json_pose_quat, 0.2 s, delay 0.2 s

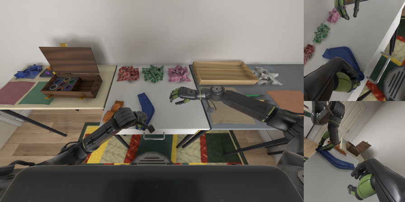R 444 -139 851, 12 47 -87, 22 85 49, 24, tips 15 27 124, 21 66 125, 4 67 125, -13 67 122, -27 68 110. L 304 61 800, -21 10 -97, -88 41 23, 0, tips 16 -38 126, 22 -53 126, 3 -50 126, -12 -47 121, -28 -49 109. Base. Head 0 55. Camera 93 -1 1363, 57 0 -82, 0 -100 0
{"right": {"position": [0.444, -0.139, 0.851], "rotation": [0.029, 0.120, 0.960, 0.251], "gripper": 0.024, "thumb": [0.015, 0.027, 0.124], "index": [0.021, 0.066, 0.125], "middle": [0.004, 0.067, 0.125], "ring": [-0.013, 0.067, 0.122], "little": [-0.027, 0.068, 0.110]}, "left": {"position": [0.304, 0.061, 0.800], "rotation": [0.062, 0.535, -0.837, -0.099], "gripper": 0.000, "thumb": [0.016, -0.038, 0.126], "index": [0.022, -0.053, 0.126], "middle": [0.003, -0.050, 0.126], "ring": [-0.012, -0.047, 0.121], "little": [-0.028, -0.049, 0.109]}, "base": [0.000, 0.000, 0.000], "head": [-0.002, 0.961]}

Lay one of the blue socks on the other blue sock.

{"right": {"position": [0.445, -0.140, 0.851], "ring": [-0.012, 0.067, 0.122], "little": [-0.027, 0.069, 0.110]}, "left": {"position": [0.309, 0.058, 0.812], "rotation": [0.102, 0.531, -0.826, -0.160], "thumb": [0.017, -0.061, 0.117], "index": [0.020, -0.041, 0.122], "middle": [0.004, -0.044, 0.123]}, "head": [-0.004, 0.961]}
